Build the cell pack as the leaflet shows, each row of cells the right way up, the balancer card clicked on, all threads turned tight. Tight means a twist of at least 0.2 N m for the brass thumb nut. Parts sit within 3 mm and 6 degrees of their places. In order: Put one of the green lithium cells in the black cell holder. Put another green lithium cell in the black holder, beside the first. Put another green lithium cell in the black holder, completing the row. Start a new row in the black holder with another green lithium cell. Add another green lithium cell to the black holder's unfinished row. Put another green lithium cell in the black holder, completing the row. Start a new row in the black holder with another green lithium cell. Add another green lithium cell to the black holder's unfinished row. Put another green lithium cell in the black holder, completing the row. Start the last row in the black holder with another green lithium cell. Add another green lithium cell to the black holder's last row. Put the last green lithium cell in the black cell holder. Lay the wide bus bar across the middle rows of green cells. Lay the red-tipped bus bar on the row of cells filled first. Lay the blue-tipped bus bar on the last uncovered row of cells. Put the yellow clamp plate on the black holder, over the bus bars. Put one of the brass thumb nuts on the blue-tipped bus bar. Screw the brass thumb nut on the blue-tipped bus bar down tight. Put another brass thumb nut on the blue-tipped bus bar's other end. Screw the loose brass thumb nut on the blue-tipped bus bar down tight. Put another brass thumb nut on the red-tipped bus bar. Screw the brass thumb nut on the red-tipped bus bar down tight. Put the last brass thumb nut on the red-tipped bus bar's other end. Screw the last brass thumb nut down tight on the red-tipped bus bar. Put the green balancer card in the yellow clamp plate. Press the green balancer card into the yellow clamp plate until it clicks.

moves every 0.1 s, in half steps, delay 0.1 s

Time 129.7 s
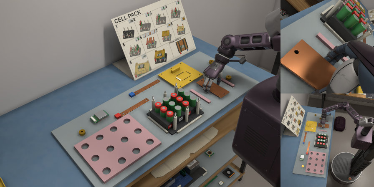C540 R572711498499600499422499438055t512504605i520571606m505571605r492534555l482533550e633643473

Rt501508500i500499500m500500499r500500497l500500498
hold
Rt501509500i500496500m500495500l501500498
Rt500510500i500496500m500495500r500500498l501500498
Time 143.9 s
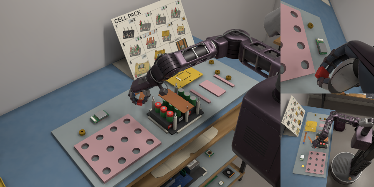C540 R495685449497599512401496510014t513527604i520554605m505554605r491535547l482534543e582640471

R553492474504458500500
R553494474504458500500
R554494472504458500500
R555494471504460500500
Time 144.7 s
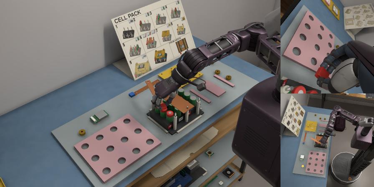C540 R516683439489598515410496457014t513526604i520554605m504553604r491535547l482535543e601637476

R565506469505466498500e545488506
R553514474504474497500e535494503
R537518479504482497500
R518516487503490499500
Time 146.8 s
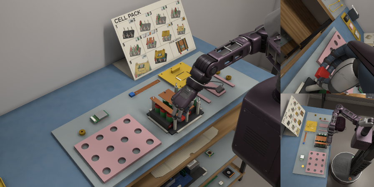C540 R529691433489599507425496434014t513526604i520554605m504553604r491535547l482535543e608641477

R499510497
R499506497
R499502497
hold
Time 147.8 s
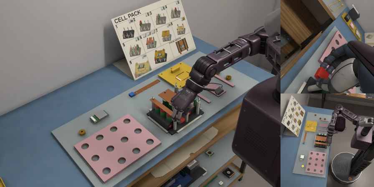C540 R529692433489599506425496434018t513524604i520555605m504555605r491535547l482535543e608642477

Rt500492500i500507500r500499503l500498504
Rt500494500i500504500m501505500r500499506l500499503
Rl501498505
R499490497
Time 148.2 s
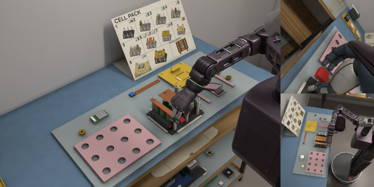C540 R529692433489599506425496434033t512517604i520562605m505562605r492534551l481534546e608642477

R498474499501502498500r500500502l501499503
R491460509498508499500r500500502
R478456524498518499500l500500501
R465464543496528500500r500500502l500500501
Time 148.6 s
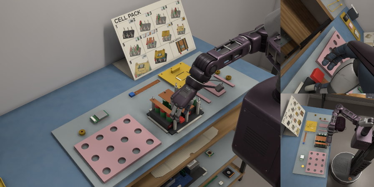C540 R528687434490599506423496436033t512516604i520562605m505562605r492534554l482533549e608638477

R454478555496534500500
R451494560496538500500e487490500
R452502558496540500500
R455506553496540500500
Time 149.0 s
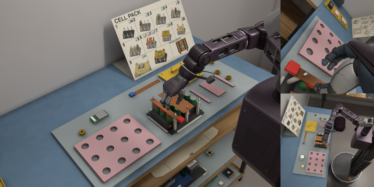C540 R519684445492600505411495456034t512516604i520562605m505562605r492534555l482532550e605636477

R457510550496540500500
R461510547496540500500
R461510547498540499500
R463510546498540499500
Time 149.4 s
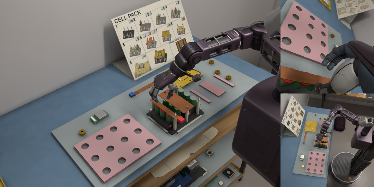C540 R512685454493600503403494478034t512516604i520562605m505562605r492534555l482533550e602637476

R463510543498540499500
R464510542496540500500
R464512542496542498500
R464512542498540499500
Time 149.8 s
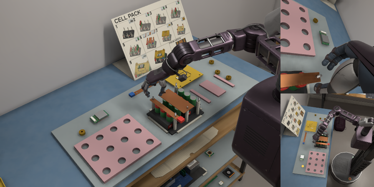C540 R504688464495600502400495508034t512516604i520562605m505562605r492534555l482533550e594640475

R464510544498540499500e462502491
R463510546498540499500
R462510545498540499500
R460514544498540499500
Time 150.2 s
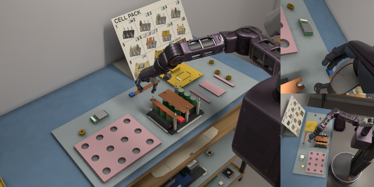C540 R498690474497600501406497535034t512516604i520562605m505562605r492534555l482533550e586641473

R462516545499540497500
R461522547499540497500
R457526550501540498500
R457536550501538498500
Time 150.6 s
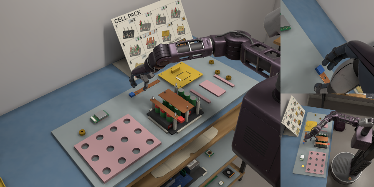C540 R490694483499600500419499559034t512516604i520562605m505562605r492534555l482533550e575643468

R461544547501536498500
R469548536501530498500
R482546520501522498500
R492534507500512500500
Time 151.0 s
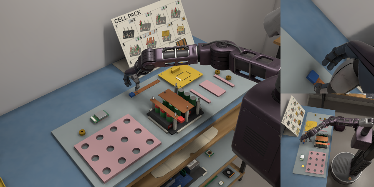C540 R483702492500600499435501576034t512516604i520562605m505562605r492534555l482533550e563649459

R497516501
R500504500502502501500
hold
hold
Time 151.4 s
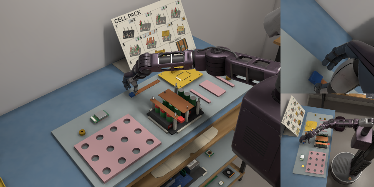C540 R482705493500600499437501578034t512516604i520562605m505562605r492534555l482533550e562650458

R500510496
R501520494
R501528494
R502526496502498501500e497508496
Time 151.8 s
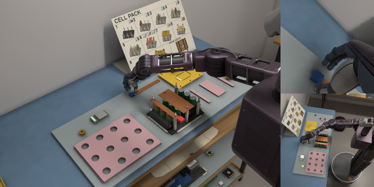C540 R483707492500600499438501578034t512516604i520562605m505562605r492534555l482533550e562651458

R501516498
hold
hold
hold
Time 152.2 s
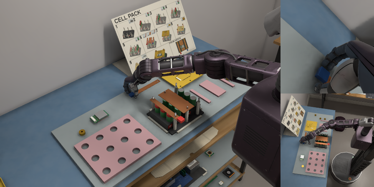C540 R483711492500600500437500578034t512516604i520562605m505562605r492534555l482533550e562652457

Rt500511500i500489500m500489500
hold
Rt500511500i500488500m500489500
Rt500504500i500495500m500495500
Rt501508497i499496498m500497498r500500499
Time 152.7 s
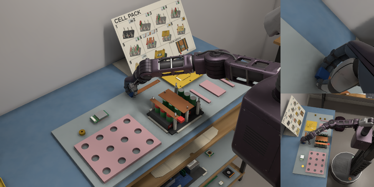C540 R483711492500600500437500578017t512524605i521553606m505553606r492534555l482533550e562652457

Rt502519493i498492496m499493496r500500497l500500498
Rt503527488i497488495m499489494l501500498
hold
R499492497501500498500i498486495m500487494r500500498l501501498
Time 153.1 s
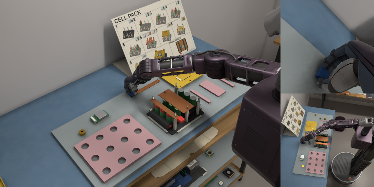C540 R483711492500600500437500578014t512526604i519553605m505553605r492534553l483533548e562652457

R499480497t503524490r500500498
R499468497505500496500r500500498l500500498
R499464497507500490500
R498468495509500487500m498487494r500500498l500500498
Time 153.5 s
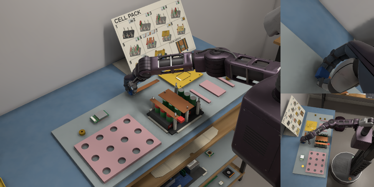C540 R483707492503600503437500578014t512526604i520552605m507553605r492534551l482533546e561649457

R497474496509500487500e487492486
R499482497507500490500
Rr500501498l500501499
R501496498
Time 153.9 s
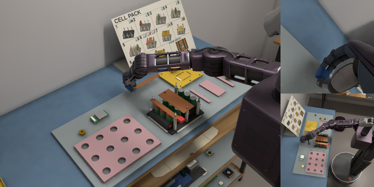C540 R483703492509599507437501578014t512526604i520553605m505553605r492534549l482533545e559648456

hold
hold
R505482496502496501500r500501499l500501499
R511464492502490501500
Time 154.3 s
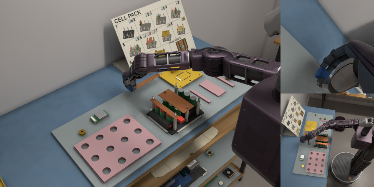C540 R483702492509599507436500577014t512526604i520553605m505553605r492535548l482534544e560648456

R527446483500480500500
R547444473500470500500
R562450465500464500500
R568460462499462502500
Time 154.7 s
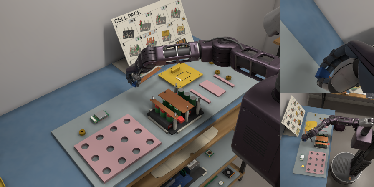C540 R490693488507599510424499565014t512526604i520553605m505553605r492536547l482535543e573643467

R568472459500460500500
R565480460500460500500
R562484461500458500500e577490526
R560488462500458500500e575490521
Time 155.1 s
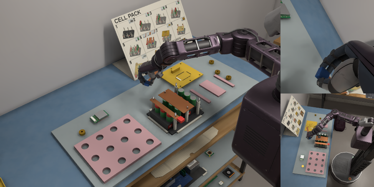C540 R503688481503599512410498543014t512526604i520553605m505553605r492536547l482535543e590641474

R559490464501460498500e571488516
R559492464501460498500e568488512
R558492465501460498500
R556490464503458499500
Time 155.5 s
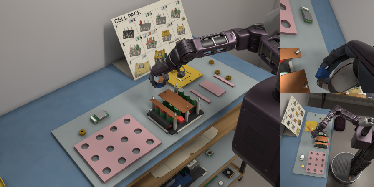C540 R515687475500599513401498517014t512526604i520553605m505553605r492536547l482535543e604639476

R556490464503460499500
R556490464503460499500
R558492465503460499500
R559492464504460497500
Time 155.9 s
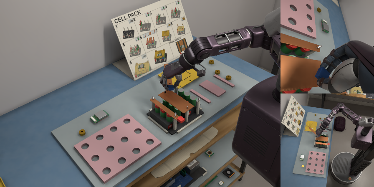C540 R526685468496599515401498490014t512526604i520553605m505553605r492536547l482535543e616638477

R561492463504460497500
R562490461504460497500
R568492459505458498500
R571494457505460498500
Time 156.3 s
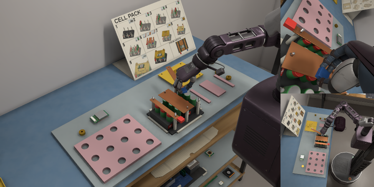C540 R538684461493598517407500464014t512526604i520553605m505553605r492536547l482535543e627637475

R574498456506462497500
R571504457505466496500
R556512464504474497500e547496485
R538518475501484498500e534502487
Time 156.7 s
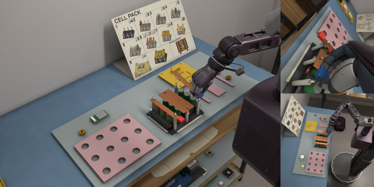C540 R551684454491598519417503444014t512526604i520553605m505553605r492536547l482535543e638637472

R518512487501492498500
R506506494
hold
hold
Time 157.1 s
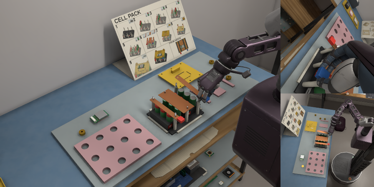C540 R554686453490598519419503441014t512526604i520553605m505553605r492536547l482535543e640637471

hold
R498500499499500502500
R498504499496496507500
R498506499490492510500
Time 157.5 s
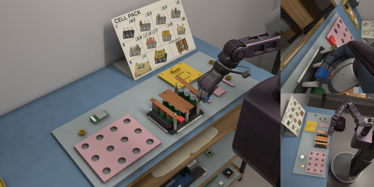C540 R554686453489598517420502440014t512526604i520553605m505553605r492536547l482535543e641637471

R496504500485494503500
R495504502483498493500
R496506500489500492500
R498510499494500494500
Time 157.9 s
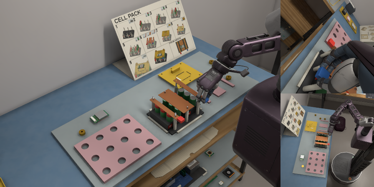C540 R553688453490599507421496438014t512526604i520553605m505553605r492536547l482535543e640639471

R499512497
R499512497
R498512499500500500500
R498512499498500499500
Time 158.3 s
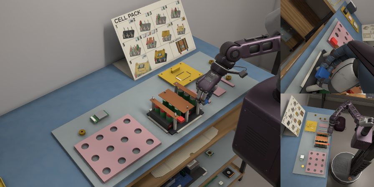C540 R553690453491599506421496439014t512526604i520553605m505553605r492536547l482535543e639640471

R498512499
R499512497
R499508497
R499504497501500498500
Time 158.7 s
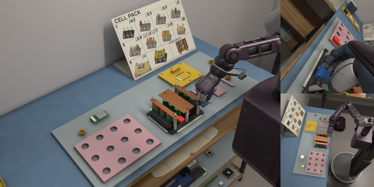C540 R553693453491599505421496439014t512526604i520553605m505553605r492536547l482535543e639641471

hold
R498498499500500500500m499486493
hold
hold
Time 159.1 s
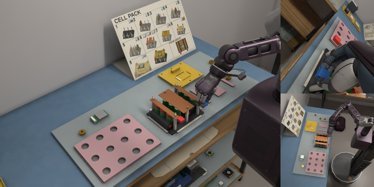C540 R553693453492600505421496438014t512526604i520553605m504553605r492536547l482535543e639641472

Rt503519493i498490496m500489495
Rt501507498i499496499m501496498
Rt500499500i500501500m500501500
Rt500497500i501503500m500503500
Rt500496500i501505500m500505500
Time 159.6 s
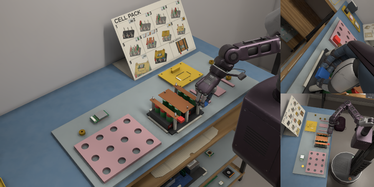C540 R553693453491600505421496438016t512524604i520553605m505553605r492536547l482535543e639641472

R499500497t500492500i500509500m500509500r500500501l501498502
Ri500507500m501507500r500498505l500498504
Rt501496500i499504500m501504500r500499504l500499503
R498496499l500500502
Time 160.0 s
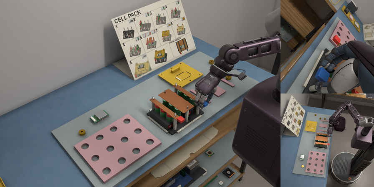C540 R553693453491599505421496439031t512518604i520561605m504561605r492535549l482533545e639641471

R498480499500502500500r500500502l500500501
R497464505498504499500l500500501
R493460526498512499500l500500501
R487466550498522499500r500500502l500500501
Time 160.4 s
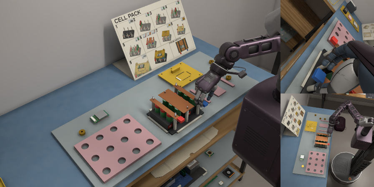C540 R553689453491600505421496439033t513516604i520562605m505562605r492534552l482533547e639640471

R481482569496532500500l500500501e502486501
R479496577496538500500r500499503l501499503
R479506577496542500500
R481510572498542499500l500500501
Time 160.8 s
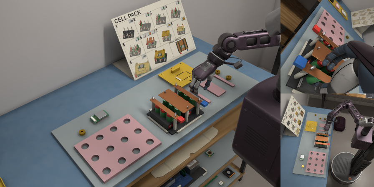C540 R550685467493600503409495459033t513516604i520562605m505562605r492534555l482533549e638638472

R482514567498544499500
R483514564498542499500
R484514559498542499500
R484514559498542499500l501500501
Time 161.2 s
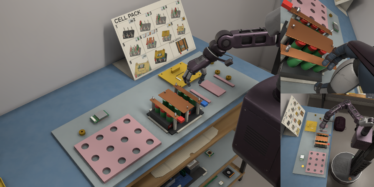C540 R546688481495600503401495486033t513516604i520562605m505562605r492533556l482533549e636638473

R483514557498542499500
R483514557498542499500e478498506
R485512558498542499500e476496507
R485512558498542499500e473494508
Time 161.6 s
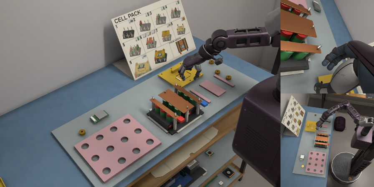C540 R543691493496600502401496515033t513516604i520562605m505562605r492533556l483533550e631638474

R485512558498542499500e471502507
R484514559498542499500
R483514561498542499500
R482516566499542497500
